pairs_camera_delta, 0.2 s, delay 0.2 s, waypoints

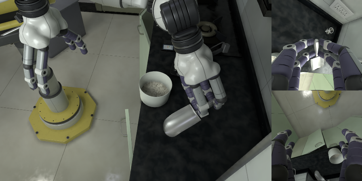R -293 -95 803, 2 60 80, 45 -72 53, 202, tips 29 -117 235, 29 116 235, -29 116 235, -29 -116 235. L 248 50 727, 40 75 54, 17 51 -84, 14, tips 30 19 233, 29 -21 234, -29 -17 234, -29 16 233. Camera 833, -1 -60 -80

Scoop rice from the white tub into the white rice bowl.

R: position x=+0 y=+0 z=+0 rotation rx=-0.1 ry=-0.1 rz=+0.1 | L: position x=-18 y=-76 z=+18 rotation rx=+1.1 ry=+16.8 rz=+1.6 grip=-14 thumb thumb_x=+0 thumb_y=-23 thumb_z=-11 index index_x=+0 index_y=+35 index_z=-17 middle middle_x=+0 middle_y=+35 middle_z=-18 ring ring_x=+0 ring_y=-33 ring_z=-16
